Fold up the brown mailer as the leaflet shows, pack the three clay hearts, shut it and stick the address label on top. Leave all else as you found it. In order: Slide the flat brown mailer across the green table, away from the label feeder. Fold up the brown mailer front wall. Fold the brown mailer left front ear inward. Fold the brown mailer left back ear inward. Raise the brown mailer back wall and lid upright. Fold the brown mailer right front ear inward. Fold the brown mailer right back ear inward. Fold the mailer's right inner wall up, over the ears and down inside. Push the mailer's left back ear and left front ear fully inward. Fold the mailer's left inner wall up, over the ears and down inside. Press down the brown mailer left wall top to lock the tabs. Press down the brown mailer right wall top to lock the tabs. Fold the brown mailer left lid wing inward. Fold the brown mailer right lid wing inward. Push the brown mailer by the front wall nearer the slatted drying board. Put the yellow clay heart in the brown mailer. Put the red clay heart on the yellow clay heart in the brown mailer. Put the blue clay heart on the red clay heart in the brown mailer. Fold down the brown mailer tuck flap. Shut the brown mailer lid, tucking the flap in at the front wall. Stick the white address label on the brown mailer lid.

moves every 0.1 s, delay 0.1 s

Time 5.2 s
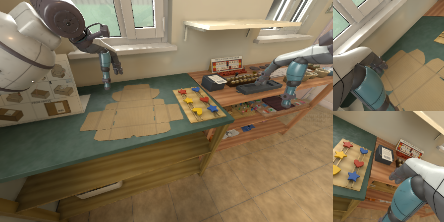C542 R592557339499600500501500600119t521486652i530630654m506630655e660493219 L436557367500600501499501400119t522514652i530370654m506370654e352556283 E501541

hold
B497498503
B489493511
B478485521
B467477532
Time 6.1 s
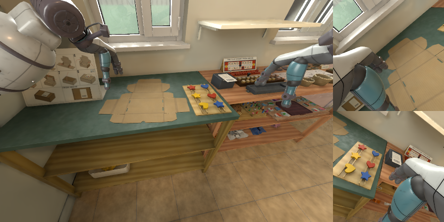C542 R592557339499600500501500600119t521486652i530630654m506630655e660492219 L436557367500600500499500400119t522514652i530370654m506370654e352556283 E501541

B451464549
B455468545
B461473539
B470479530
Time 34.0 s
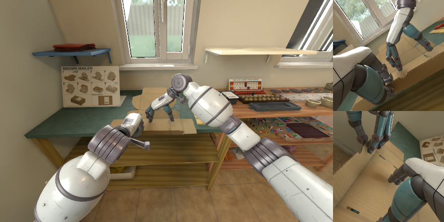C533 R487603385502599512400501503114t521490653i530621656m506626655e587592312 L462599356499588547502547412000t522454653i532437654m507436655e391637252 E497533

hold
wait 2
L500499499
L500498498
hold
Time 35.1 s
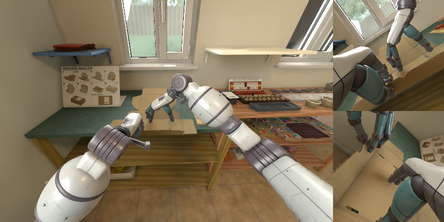C533 R487604385502599512400501503114t521490653i530621656m506626655e587593311 L462599356499588547503547412000t522454653i532437654m507436655e392637253 E497533

R501505499 L501500501500497500500
R501509499e504502498
R500515500 Lt504469486m500513493
R500519500
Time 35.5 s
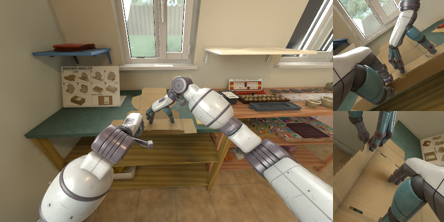C533 R487606384501599512400501504113t521490653i530621656m506626654e588593310 L462599356498588547505547412000t522454653i532437654m507436655e394638253 E497533

R500522500i500506498
R500522500i501507497
R500521501i501507497
Ri502508497 L500499501500499500500
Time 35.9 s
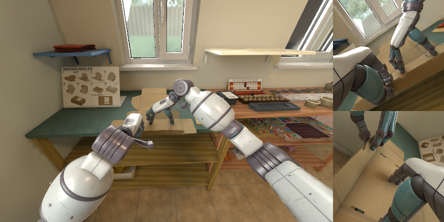C533 R487607385498599513400498504114t520490653i529621656m505626654e589596310 L462599356498588547505547412000t522453653i532437654m508436655e393638254 E497533

Ri502509496
Ri502510496
Rt502500500i502510495 Lt503476491i497515494m499510495
Ri502512495m501500501 Lt501492497i499505498m499503498
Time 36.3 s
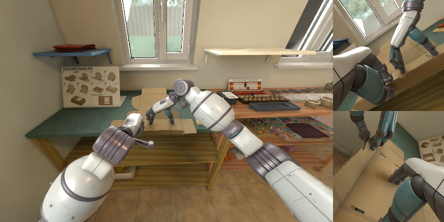C533 R487607385498599513400498504115t521491653i529624655m505627654e589596310 L462599356497588548505548412000t522454653i532437654m508436655e394638254 E497533

Ri503512495 Lt500501500i501500500m501500500
Ri502506498 Li501499500m501500500
Ri499495502 Lm501499500
Rt502502500i498492503 L500500502t500500499i500499499
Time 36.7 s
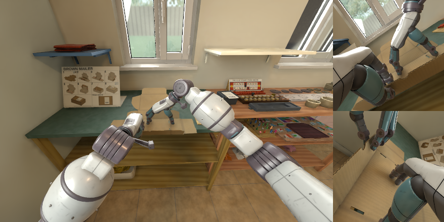C533 R487607385498599514400498504119t521488652i531631652m505625653e589596310 L462599356497588548506548412002t522456653i532435655m508434656e394638254 E497533

Rt503503500i499493503m502502502 Lt500502499i500497499m500497499
Rt503504501m502502503 Lt500506500i500491500m500492500
Rt503505501i500496502 Lt499510500i499488501m499488500
Rt503507502i499495502 Lt499511501i498487501m498487500
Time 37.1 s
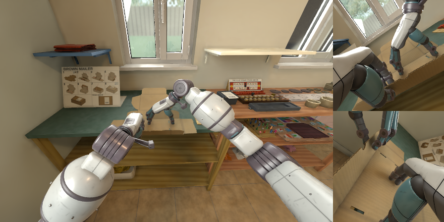C533 R487607385498599514400497504119t521489652i530629654m506626654e589596310 L462598356497588548506548412015t522462653i532427654m508426655e394638255 E497533

Lt500510500i498488500m498488499
Ri499495501 Lt500510500i499488500m499488499
Lt500511500i500488500m499489500
Rt504506501i500496501 Lt500511500i500489500m500489500
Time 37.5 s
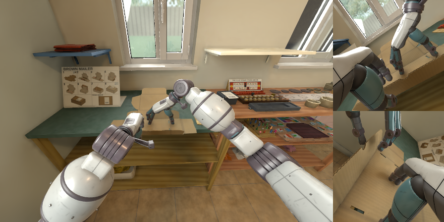C533 R487607385498599514400497504117t521489652i529626654m506626654e589596310 L462598356497588548506548412048t521477653i530409654m506409654e394638255 E497533

Rm501502502 Lt500511500i500489500m500489500
hold
Lt500503500
Lt500499500
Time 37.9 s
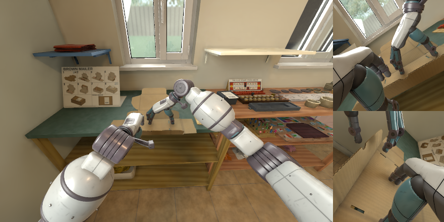C533 R487607385498599514400497504116t521490652i529626655m506627655e589596310 L462598356497588548506548412065t521485653i530400654m506400654e394638255 E497533

L499502503500501500500t500499500
L499501501500502500500
L500501498501504500500
L500500497502505500500e488497494
L500500498502505500500
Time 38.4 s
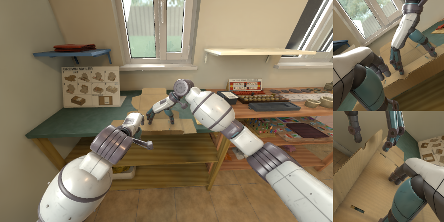C533 R487607385498599514400497504116t521491652i529626655m506627655e589596310 L462598355499587549501549413064t521484653i530400654m506400654e391637253 E497533

Ri501498501 L500498502
Rm501500501 L500497506500502500500
L500496510
L499496512
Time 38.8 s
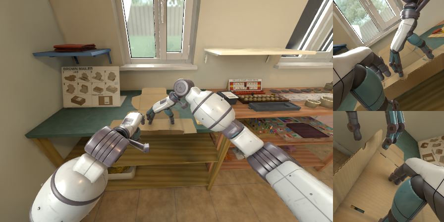C533 R487607385498599514400498504115t521491652i530626655m506627654e589596310 L463596355501586550498550414064t521484653i530400654m506400654e389636254 E497533

L499496513
L499496514
L499497514
L499498515
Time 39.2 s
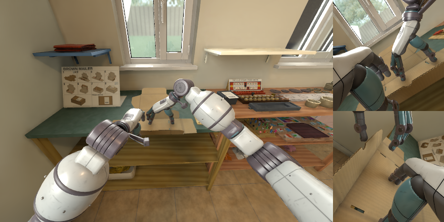C533 R487607385498599514400498504115t521491652i530626655m506627654e589596310 L462593359501586550498550414064t521484653i530400654m506400654e391634258 E497533

Ri501499500 L499498515500499500500
L499499515
Rm501499502 L499500516499499500500
Ri501498500 L499501516498499499500
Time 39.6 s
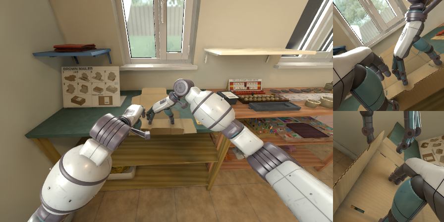C533 R487607385498599514400498504116t521491652i530626654m506627654e589596310 L462592364500587550499550413065t521485653i530400654m506400654e393633262 E497533

L499502516
L499503515499499500500t501498500e502495508
L499503515499498500500e502495508
L499504516498498500500
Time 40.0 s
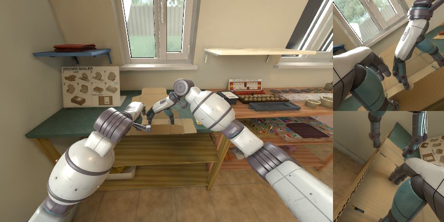C533 R487607385498599514400498504116t521491652i530626654m506627654e589596310 L462591370499588548501548412065t521486653i530400654m506400654e394631266 E497533

L499505515498499500500t500497500
Ri500497501 L499506515t501496501
Rm500499502 L499506515499499500500
L499507514498499500500
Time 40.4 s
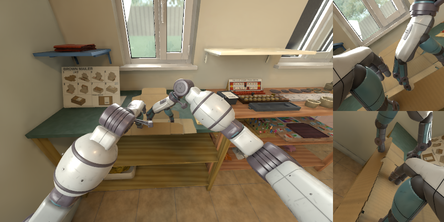C533 R487607385498599514400498504116t521491652i530626654m506627654e589596310 L462592375499589546502546411066t521486654i530400654m506400654e396630268 E497533

Ri501497501 L499508513498499500500t501495500
L499509511499499500500
Rm501498501 L499507508t501493499
L499505505
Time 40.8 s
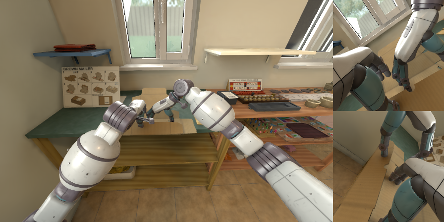C533 R487607385498599514400498504116t521491652i530626654m506627654e589596310 L462594378498590544503544410066t521486654i530400654m506400654e397630270 E497533

hold
Lt500494500
Rm501498502 L500503502t500496500i499498500m500498500
L501496491503501500500t500499500i499494500m500494500
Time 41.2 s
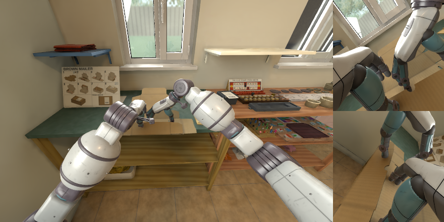C533 R487607385498599514400498504116t521491652i530626654m506627654e589596310 L461594378498590544503544410065t522485653i530400654m506400654e397630270 E497533

L502491478507503500500t500502500i500494500
L502492469509505499500t500503500
L499498466508505498500t501504500e480510467
L491505468505505493500t501503500e475510459
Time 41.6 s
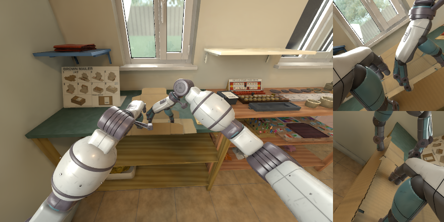C533 R487607385498599514400498504116t522491652i530626654m506627654e589596310 L463590366502584554499554416073t521488653i530394654m506394654e392633260 E497533

Ri501496502 L481508474501505487500t500503500
Ri500495502 L470507486494503480500
L463504497488501476500
L462504503486500475500
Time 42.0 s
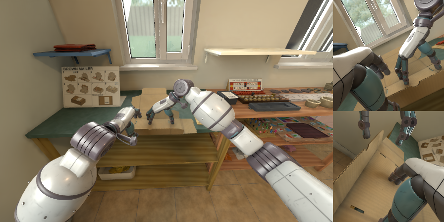C533 R487607385498599514400498504115t522491652i530625655m506627654e589596310 L455592358521584551506551414076t521490653i530394654m506394654e382636245 E497533

L463508505486500475500
L466513506486500475500
Ri501497501 L469518508486501474500
L471522508486501474500
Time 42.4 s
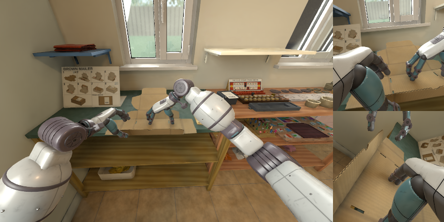C533 R487607385498599514400498504115t522490652i530624655m506626655e589596310 L442594358552578534520528406076t521490653i530394654m506394654e379637237 E497533

Ri501498501 L473523510487500475500
L479520514489500480500
Ri500499500m501498501 L485515520492500485500
L492506524495500492500
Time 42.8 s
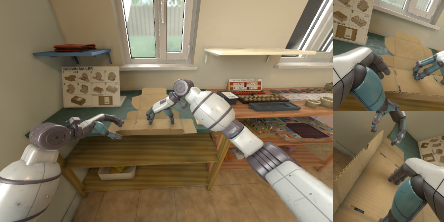C533 R487607385498599514400498504114t522490652i530624655m506626655e589596310 L433601362576562521524505403076t521490653i530394654m506394654e382639234 E497533

L497499526
Ri501501500 L502494526
L505495526500499500500
Ri501502499 L509496524
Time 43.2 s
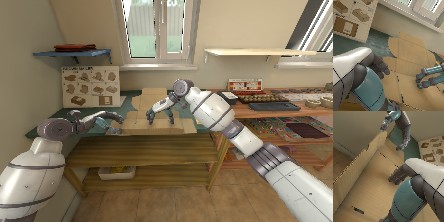C533 R487607385498599514400498504115t522490652i530625655m506626654e589596310 L433599372579559520524501403077t520491653i530394654m506394654e383637244 E497533

L513497522t501498500
L518498519t502498500
Ri501502499m501498502 L521499515
Ri501503498 L523500510
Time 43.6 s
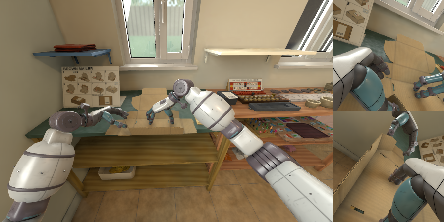C533 R487607385498599514400498504114t522490652i530624655m506626654e589595310 L438597379579558520524501403077t520491653i530394654m506394654e387636251 E497533

Ri501503498 L518502506
Ri501504497 L490504502497498499500t502498500
Ri501506497 L460504502493496498500
Ri501506497 L451501515485493496500
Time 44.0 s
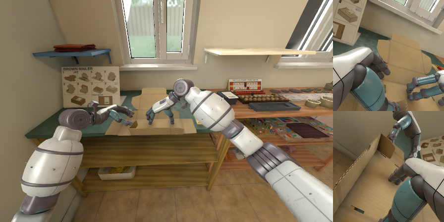C533 R487607385498599514400498504115t522491652i530626654m506627654e589595310 L439597380579559520526498403075t522489653i530394654m506394654e385635252 E497533

L460498532478490494500t500501500
Rt503504501i500498502 L472497541474488493500
Ri499496502 L479498542473487493500t499501500
Ri499495502 L489500538474487493500
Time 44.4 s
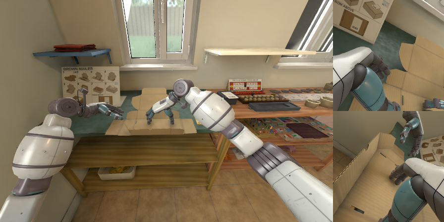C533 R487607385499599514400498504117t522491652i530629654m506626654e589595310 L423595393583555513538462416075t522490653i530394654m506394654e383622268 E497533

L499503535474487494500
Rt502504500i500497501 L507506534474487494500
Ri500497501 L508506531476488494500
Ri500496501 L506506520484492497500
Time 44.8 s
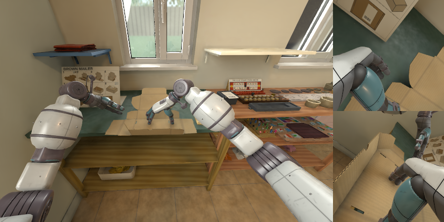C533 R487607385499599514400498504116t522491652i530628654m506626654e589595310 L425596406587549509545431443075t521490653i530394654m506394654e390610286 E497533

Rt502505501 L502504509
Rt503505501m501498502
hold
Ri500497501
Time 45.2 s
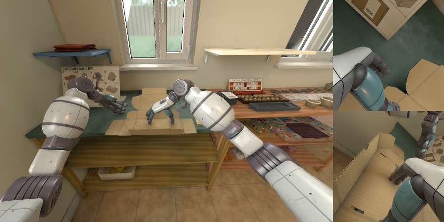C533 R487607385498599514400498504116t522490651i530627654m506626654e589596310 L425596407587549508546428449075t521490653i530394654m506394654e392608289 E497533

Rm502499502
L499504504
L499505505
L499506505
Ri500496501m502500502
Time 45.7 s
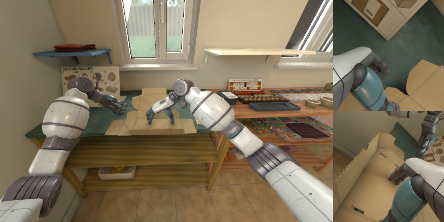C533 R487607385498599514400498504116t522490651i530626654m506626654e589596310 L425596408586550509546428448075t521490653i530394654m506394654e392608289 E497533

hold
Rt504506502
hold
hold
Ri500497501
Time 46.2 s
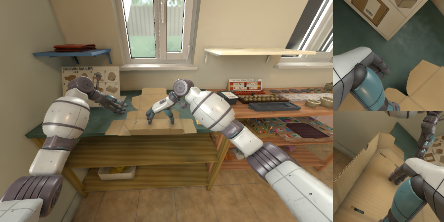C533 R487607385498599514400498504115t522491652i530626655m506626655e589596310 L425597408586550509547428448075t521490653i530394654m506394654e392608289 E497533

hold
Rt504505501 L504503503
Rt504504501 L512503504
Rm501501502 L520503504
Ri500498501 L523503504
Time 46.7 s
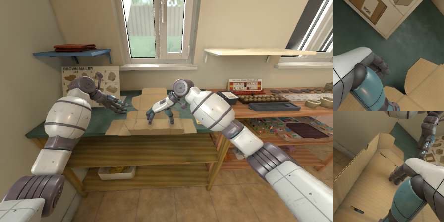C533 R487607385498599514400498504115t522490652i530626655m506626655e589596310 L431596408586550509547428448075t521490653i530394654m506394654e394608289 E497533

L523503503
Rt504504500m501501501 L522502503
L517499499502501499500
Rt504505501i500499500 L508494491506503499500
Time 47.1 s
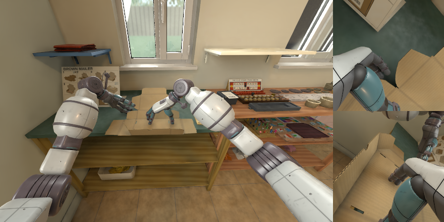C533 R487607385498599514400498504115t522491652i530625655m506626655e589595310 L439596408587549509546429447075t521490653i530394654m506394654e398610290 E497533

Rm501501501 L501491484508504499500
Ri500499500 L499489482509505499500
L503490482509506498500
Ri500501499 L506491483507507498500
